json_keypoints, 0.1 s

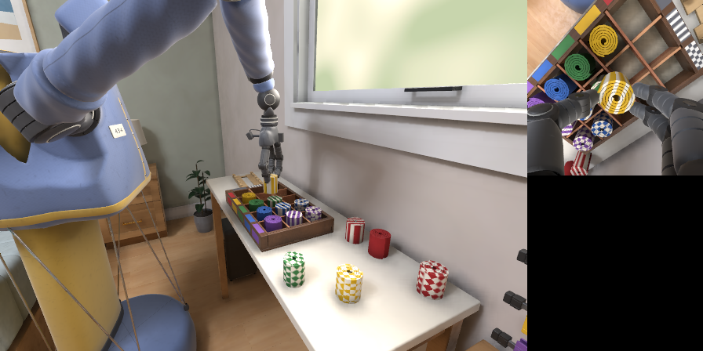R 654 -65 150, 0 -1 -100, 49 87 -1, 44, tips 0 -34 176, 15 33 178, -15 32 178. Base. Camera 530 -929 434, 11 94 -31, 99 -12 -3
{"arm": {"points": [654.1, -63.6, 270.5, 638.4, -92.5, 150.7, 669.6, -36.8, 150.2], "thumb": [0.0, -33.7, 176.3], "index": [15.2, 32.9, 178.2], "middle": [-15.2, 32.3, 177.8]}, "base": [0.0, 0.0, 0.000]}

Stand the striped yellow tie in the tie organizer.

{"arm": {"points": [642.3, -35.8, 259.7, 630.1, -57.7, 139.8, 654.0, -14.9, 139.6], "thumb": [0.0, -21.8, 173.0], "index": [15.2, 22.2, 176.0], "middle": [-15.2, 23.9, 175.6]}}
